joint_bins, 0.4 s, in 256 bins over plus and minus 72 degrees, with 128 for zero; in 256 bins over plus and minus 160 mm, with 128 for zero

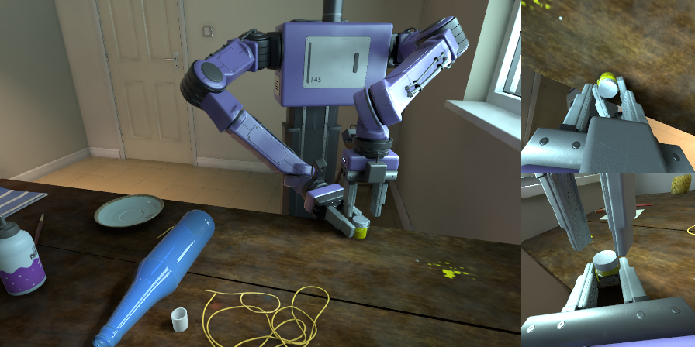R joints 78 34 49 104 -59 71 112, 554 -69 18, 90 40 -18, 41 -91 0, 33. L joints 98 -10 57 51 96 82 -155, 561 -66 66, 0 0 -100, -8 -100 0, 46. Torso joints 703. Camera 1078 -325 375, -92 9 -39, 10 100 0

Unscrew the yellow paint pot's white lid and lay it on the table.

128 128 128 128 128 128 128 1 125 128 127 128 127 125 121 124 128
